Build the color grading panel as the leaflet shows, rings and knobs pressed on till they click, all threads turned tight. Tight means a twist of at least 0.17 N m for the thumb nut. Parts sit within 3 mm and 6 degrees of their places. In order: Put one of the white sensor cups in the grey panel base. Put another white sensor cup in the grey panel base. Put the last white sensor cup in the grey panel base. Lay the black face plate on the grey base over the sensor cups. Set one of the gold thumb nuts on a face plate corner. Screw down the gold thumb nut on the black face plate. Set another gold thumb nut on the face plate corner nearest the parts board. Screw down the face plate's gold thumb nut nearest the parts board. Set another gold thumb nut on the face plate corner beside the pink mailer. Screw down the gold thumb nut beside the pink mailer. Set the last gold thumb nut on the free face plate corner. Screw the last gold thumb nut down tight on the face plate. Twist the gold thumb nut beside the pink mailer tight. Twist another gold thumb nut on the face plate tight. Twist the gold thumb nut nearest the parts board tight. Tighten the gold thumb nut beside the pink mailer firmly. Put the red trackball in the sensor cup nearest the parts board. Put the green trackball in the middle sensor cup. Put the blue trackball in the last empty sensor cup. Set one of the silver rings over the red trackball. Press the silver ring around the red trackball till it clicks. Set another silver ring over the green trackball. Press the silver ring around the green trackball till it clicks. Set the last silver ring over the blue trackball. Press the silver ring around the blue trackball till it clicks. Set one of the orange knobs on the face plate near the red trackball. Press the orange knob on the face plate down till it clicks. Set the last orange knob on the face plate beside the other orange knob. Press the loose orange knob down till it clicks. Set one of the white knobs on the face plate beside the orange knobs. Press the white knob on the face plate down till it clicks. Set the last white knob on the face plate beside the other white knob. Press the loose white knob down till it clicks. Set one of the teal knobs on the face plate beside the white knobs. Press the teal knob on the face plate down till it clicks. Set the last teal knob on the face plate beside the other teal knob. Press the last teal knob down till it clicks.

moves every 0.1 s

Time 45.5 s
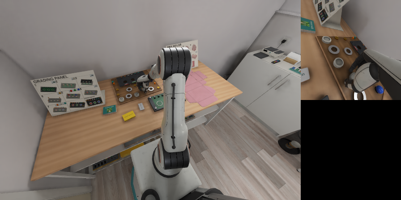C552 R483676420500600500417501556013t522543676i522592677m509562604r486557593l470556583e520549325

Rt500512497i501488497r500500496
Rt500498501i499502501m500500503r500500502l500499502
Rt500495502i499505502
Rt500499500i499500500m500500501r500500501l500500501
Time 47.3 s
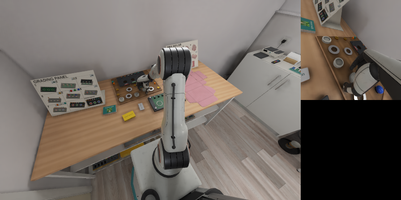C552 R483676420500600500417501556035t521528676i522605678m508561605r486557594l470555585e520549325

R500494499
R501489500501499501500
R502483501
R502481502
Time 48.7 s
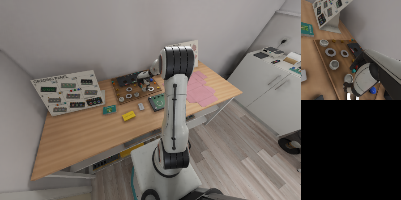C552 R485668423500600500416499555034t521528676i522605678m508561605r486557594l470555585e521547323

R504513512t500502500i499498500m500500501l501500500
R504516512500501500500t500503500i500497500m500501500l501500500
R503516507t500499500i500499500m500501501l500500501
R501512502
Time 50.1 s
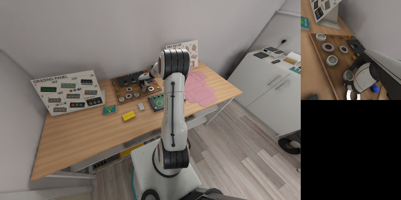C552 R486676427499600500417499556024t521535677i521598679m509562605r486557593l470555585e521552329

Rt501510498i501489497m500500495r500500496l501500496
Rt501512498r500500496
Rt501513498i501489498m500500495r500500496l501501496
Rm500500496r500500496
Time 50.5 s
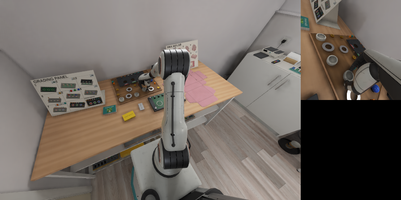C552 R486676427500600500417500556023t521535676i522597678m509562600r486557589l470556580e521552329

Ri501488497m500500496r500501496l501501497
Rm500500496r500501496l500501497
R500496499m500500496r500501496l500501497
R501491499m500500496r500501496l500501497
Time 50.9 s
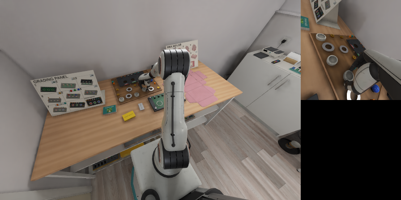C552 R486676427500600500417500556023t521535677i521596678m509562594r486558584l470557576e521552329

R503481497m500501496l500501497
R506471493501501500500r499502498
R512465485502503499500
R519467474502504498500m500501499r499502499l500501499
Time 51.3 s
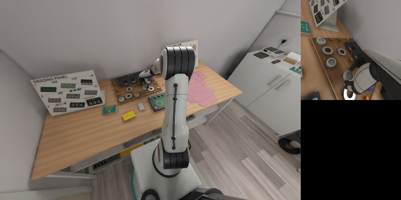C552 R489665424500600502418499557023t521535677i521596678m509563590r486559581l469559573e523546321

R525474467502505498500
R530482462501505498500
R532491460501505498500
R533497459501505497500
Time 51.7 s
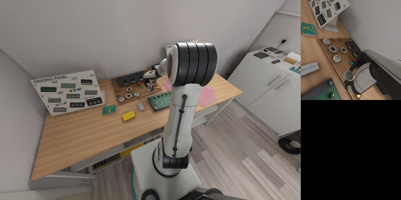C552 R501657409503600506423498563024t521535677i521596678m509564589r486560580l469559572e526536302

R532502459501505497500
R531505460501505497500
R529510462501505497500
R524515468501505497500
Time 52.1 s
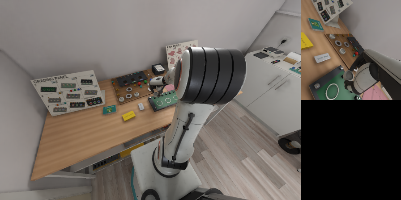C552 R514659392507599509428498569024t521535677i521596678m509564589r486560580l469559572e527532287

R518518477500504497500
R510515488500503498500
R503510496500502498500
R501506499
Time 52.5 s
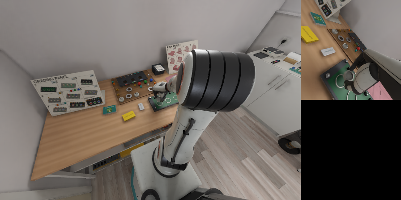C552 R519665386510599510432499573024t521535677i521596678m509564589r486560580l469559572e527532284

hold
hold
hold
hold
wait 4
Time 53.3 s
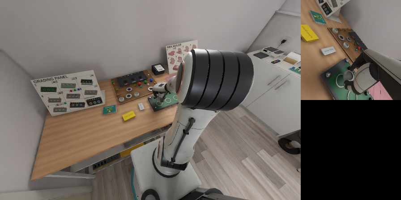C552 R519666386510599509432500573024t521535677i521596678m509564589r486560580l469559572e527532284

R503502497
R507505495
R509506495t500513497i502489498r500501499
R508505496
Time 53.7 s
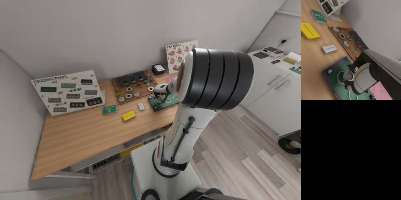C552 R522668385510599510432500573024t521535676i521597678m509564589r486561580l469559572e527532285

R505503497
hold
hold
R500500500
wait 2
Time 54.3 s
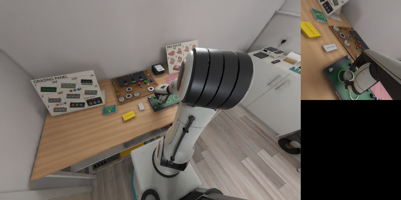C552 R523669384510599509432500573023t520536676i521597678m509564589r486561579l469559572e527532286

hold
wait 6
R497503495
R495506492
R495508493501500501500
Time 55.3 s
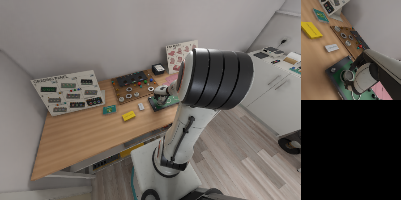C552 R522670382510599510432500573023t520536676i521597678m509564589r486561579l469559572e527532285

R497508496
R499505498
R499502499499500501500t502512497
hold
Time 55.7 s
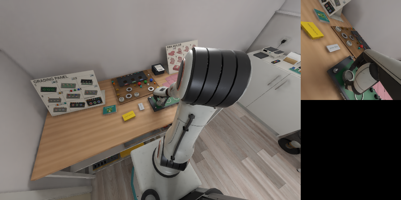C552 R521673381509599509432499573023t521536676i521597678m509564589r486561579l469559572e528532287

hold
R500499499499500501500
hold
R500500500499500501500
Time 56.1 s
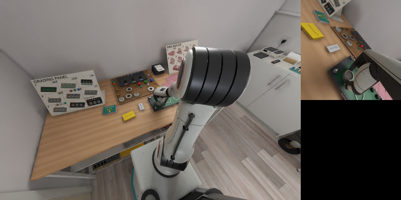C552 R521673381508599508432499573023t521536676i521597678m509564589r486561579l469559572e528532287

R500500500498500502500
R501500500497500503500
R501501500497500503500
R502501501497500503500
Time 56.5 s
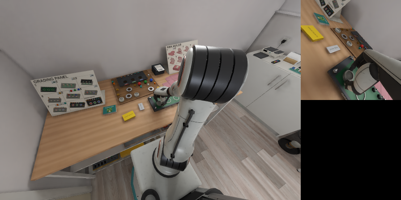C552 R521673381504600504432499573023t521536676i521597678m509564589r486561579l469559572e529533290

R502500501497500503500
R501500501497500503500
R501501500498500503500t501509499i501491498
Rt500503500i500497500
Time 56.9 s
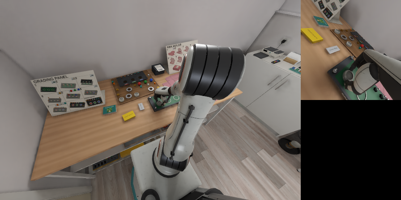C552 R521673381499600501432499573024t521536676i521597678m509564589r486561579l469559572e530534293

Rt500499500i500501500
Ri500501500
R500500500t500498500i500502500
Rt500498500i500502500
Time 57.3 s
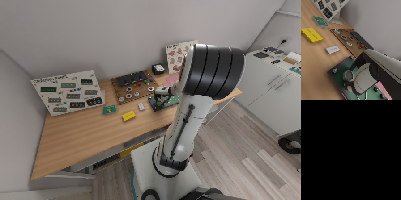C552 R521673382499600501432499573027t521534676i521600678m509564589r486561579l469559572e530534293

Rt500497500i500503500
Ri500503500m500499504r500499502l500499502
Rm500498509r500495505l501496504
Rt501499500m500498511r500497508l500499506
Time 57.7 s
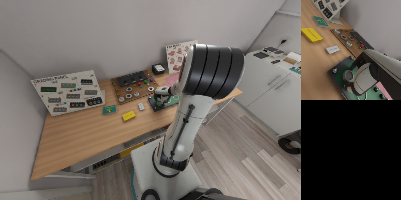C552 R521673382499600501432499573030t520531676i521603678m509562596r486557583l469557575e530534293

Rm500500509r500499505l501499504
Rm500500503r500500503l501499507
Rt500499500m500500503r500500503
Rm500500503r500500503l501499504
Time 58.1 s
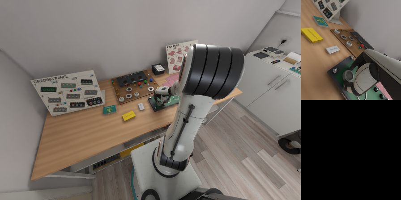C552 R521673382499600501432499573031t521530676i521604678m509562603r486557589l469556583e530534293

Rr500500503l501500502
R500498500m500500502r500500503
R500493500r500500503l500500501
R498486500t500498501i500501500
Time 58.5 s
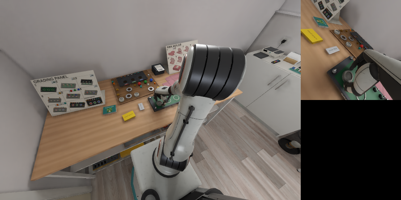C552 R521672382499600501432499573031t521530676i521604678m509561605r486557593l470555585e530534292

R491476504500497500500
R481468510500493500500t500498500
R470471517500489500500
R460478522499486500500
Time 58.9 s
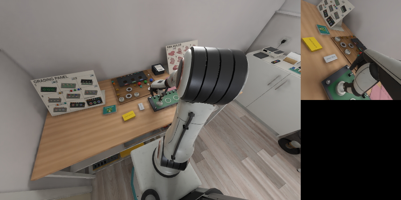C552 R511660387500600501423499564034t521528677i521605679m509561605r486557593l470555585e527533288

R455488525499485500500
R452494527500485501500
R452498526500485501500
R452500526500485501500
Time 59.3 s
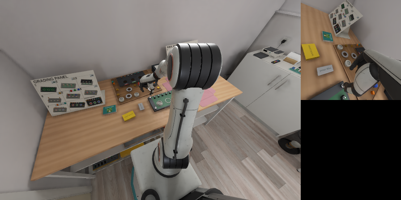C552 R490657399501600500411501545034t521527676i521605679m509562605r486557593l470555585e525536300

R452504526501485502500
R455508525501485502500
R459515523501485502500
R467520519501486501500
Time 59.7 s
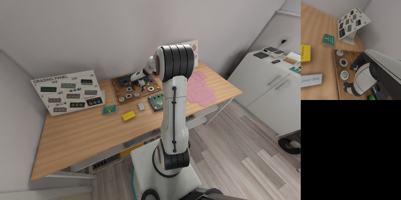C552 R472662409501600499403501523034t521527676i521605679m509562605r486557594l470555585e519544317

R481519510501489501500
R492515504501492502500
R499508500501496502500
hold
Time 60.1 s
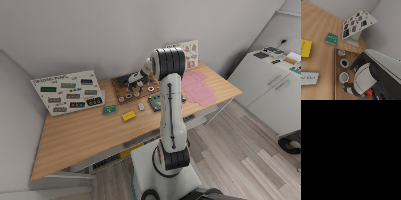C552 R468668411500600500401500513034t521527676i521605679m509562605r486557594l470555585e516549325

hold
R501500500500500500500
hold
hold
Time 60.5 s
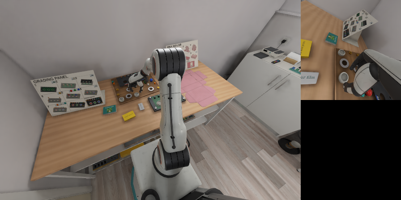C552 R468668411500600500401500513034t521527676i521605679m509562605r486557594l470555585e516549325

hold
R500504497
R500509496
R500515496
R501516497
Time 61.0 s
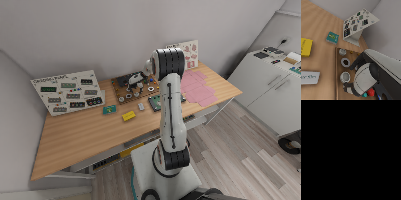C552 R468671410500600500401500513034t521527676i521605679m509562605r486557594l470555585e516550326

R501515497
R501511499
R500506499
hold
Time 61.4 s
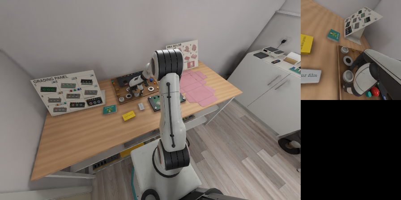C552 R468676410500600500401500513034t521527676i521604678m509562605r486557594l470555585e515552328

Ri500501500
hold
Rt501503500i500496500
Rt501509500i500491500
Rt500512500i500487500
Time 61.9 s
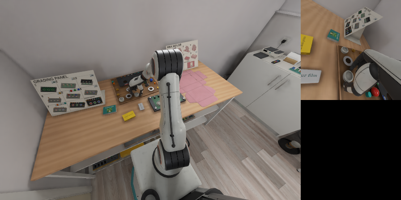C552 R468676410499600500401499513029t522531676i521602679m509562605r486557594l470555585e515552329

Rt500511500i500488499
Rt500499500i500496499
Rt501504499i501492498m500500498r500500498l501500498
Rt501509497i502487497m500499495r500500496l501501496
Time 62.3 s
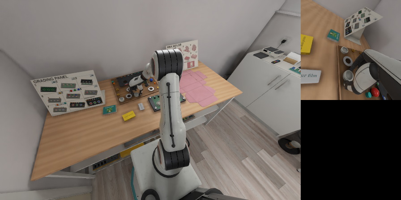C552 R468676410500600500401500513024t521534677i521597678m509562604r486557592l470555584e515552328

Rt501512497i502487497r500500496
Rt501513497i502486497m500500495r500500496l501501496
Rm500500495r500500496l501501496
Rm500500496r500501496
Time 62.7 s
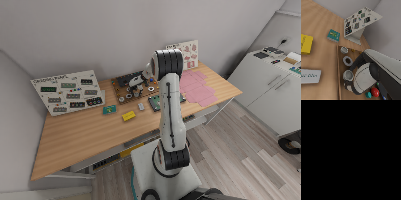C552 R468676410500600500401500513023t522535676i522597678m509561597r486557586l470557578e515552328

Rm500500496r500501496l500501497
Rm500500496r500501496l500501497
R501500499m500500496r499501496l500501497
R501494499500500500500m500501497l500501497
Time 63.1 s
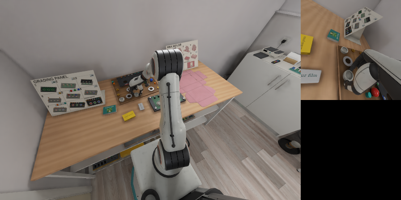C552 R468676410500600500401500513023t522535676i522597678m509561592r486558582l470559574e515552328

R503486499m500501497r499502498
R508473498501503500500
R515465496501505500500m500502498r500502499l500500499
R527465493501508500500
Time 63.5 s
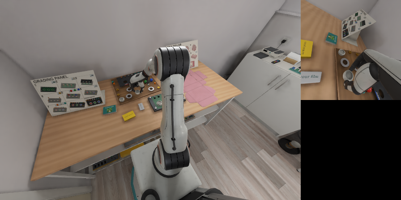C552 R473665409499600502402499518024t522535676i522597678m509563589r486560580l469559573e518547322

R538471490502510499500
R546481488502511499500
R550488487501512499500
R551495487501512499500
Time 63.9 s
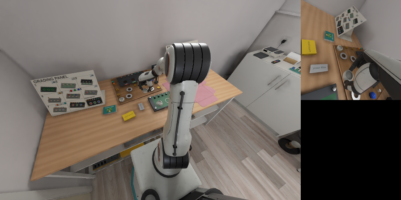C552 R492657404500600505406498535024t522535676i522597678m509564589r486560580l469559572e524539309

R551499486501511498500
R551500486501511498500
R551500487501511498500
R551501487502512497500
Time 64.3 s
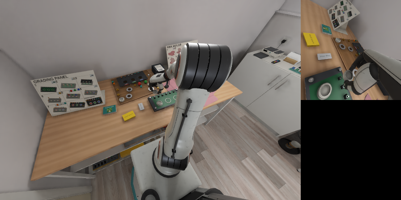C552 R515657399502600507414498551024t522535676i522597678m509564589r486560580l469559572e529535299

R551503487502512497500
R551506487501511497500
R548510488501511498500
R541517489501512497500
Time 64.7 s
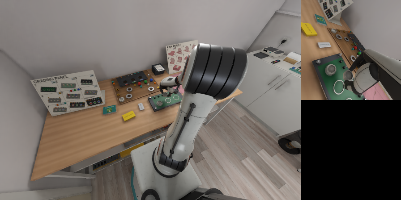C552 R536661394506599510424498565024t522535676i522597678m509564589r486560580l469559572e532534294

R532523491501511497500
R518521495500509497500
R507515498500507498500
R501508499
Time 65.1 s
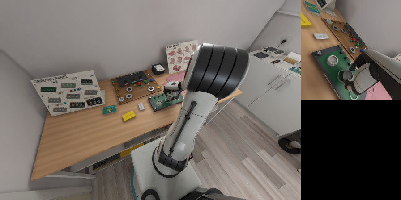C552 R543668392509599509433499574024t522535676i522597678m509564589r486560580l469559572e534535295

hold
R500501500
R500500500501500499500
hold
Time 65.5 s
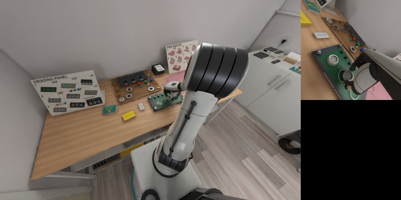C552 R543669392510599510433500574024t522535676i522597678m509564589r486560580l469559572e534535295

hold
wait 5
R496502497
R493506494501500500500
R494507494
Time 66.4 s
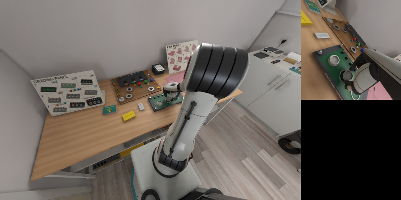C552 R542670391510599510433499574024t522535676i522597678m509564589r486560580l469559572e534534295

R497507496t502513498r500501499
hold
R499502499
R499500499499500501500t501509498i501491498
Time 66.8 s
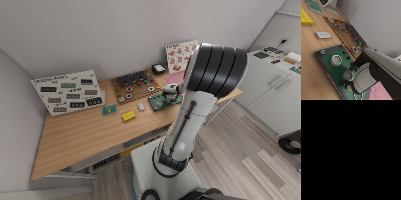C552 R541672390510599511433499574024t522535677i522597678m509564589r486561579l469559572e534535296

Rt501506499i500494499m500500501r499500500
R500499499499500501500m500500502r499500501l501500501
R500500499m500499503r500499502l501500502
R500500499499500501500
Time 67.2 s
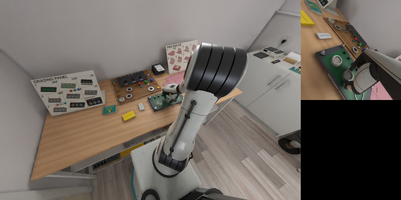C552 R541673390509599509433499574025t523534677i521597678m509563591r486561581l469559573e534535296

R500500500498500502500
R501500501498500503500
R502501501497500503500
R501501500497500504500
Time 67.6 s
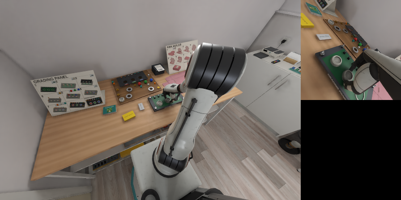C552 R541673390505600506433499574024t523534677i521597678m509563592r486560582l469559574e536536298

R501500501497500503500
R501500501498500503500
R501501500498500502500t500505499i501495499m500500501r500500501
Rt500502500i500498500m500500501r500500501
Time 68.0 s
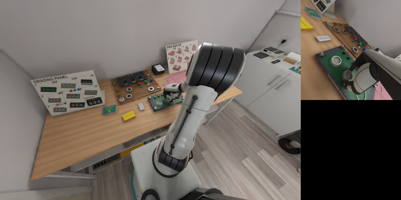C552 R541673390501600502433499574024t523534677i521597678m509563592r486560582l469559574e537537301

R500500500t500499500i500501500m500500499r500500499
R500500500500500501500t500498500i500501500m500500499r500500499
Rt500498500i500502500
Rt500498500i500503500
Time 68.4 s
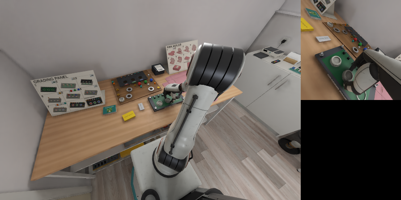C552 R541673390500600501433499574027t523533677i521599679m509563591r486560582l469559574e538537302

Rt500495500i500506500m500500502r500499502l500499501
Rt499494500i500504500m500499508r500500504l501498505
Rm500499510r500500505l500499505
Rt499497500i501500500m499500508r500500505l500500505
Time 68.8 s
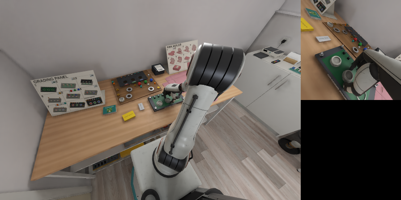C552 R541673390500600501433499574033t522528677i521604678m509562599r486560586l469557578e538537302

Ri501499500m499500503l500500504
Rt499499500m500500503r499500503
Ri500499499m500500503r499500503l501500502
Rt499500500l501499502
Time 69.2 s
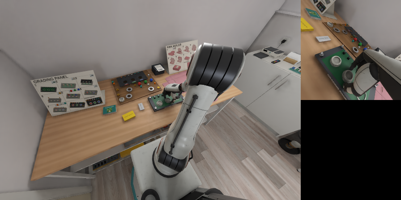C552 R541673390500600501433499574034t521527677i522604678m509561603r486559590l469557582e538537302

Rr500499502
Rt499501500m500500501
Rr500499501l501499501
Rr500499501
R499500500r500499501
Rt500501500r500499501
hold
Rt500502500
hold
R500497500
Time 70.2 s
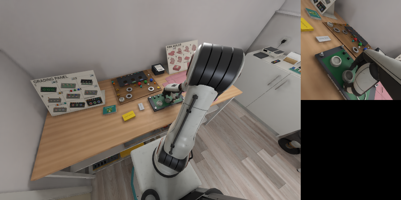C552 R541673390500600501433499574033t521528677i522603678m509561605r486557594l470555585e538537302

R499491500500500500500
R494481501500499500500t501499500i500502500
R485471501500498500500
R473469501500497500500
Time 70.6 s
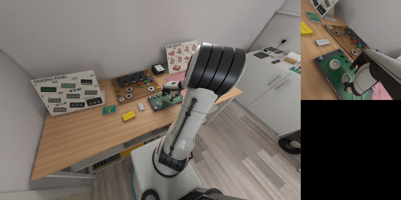C552 R538666391500600501432499573034t521528677i522605678m509562605r486557594l470555585e535535297

R460474501500495500500
R451483502500494501500
R448490502500495501500
R448495502500495501500
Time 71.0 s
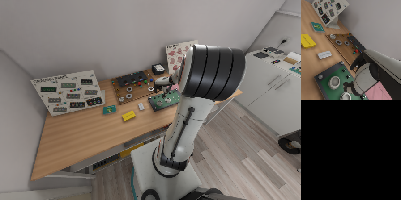C552 R518658392500600501427499568034t522528677i522605678m509562605r486557594l470555585e529533291

R447499502500494502500
R447500503501494502500
R447500503501495502500
R447500502501495502500
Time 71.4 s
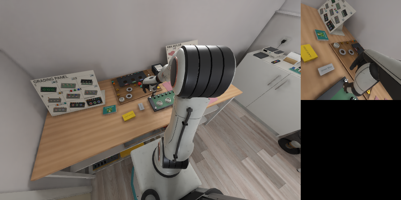C552 R495658393499600501421499561034t522528677i522605678m509562605r486557594l470555585e525533293

R447500502501494502500
R448500502501494502500
R447499503501495502500
R448500503501495502500
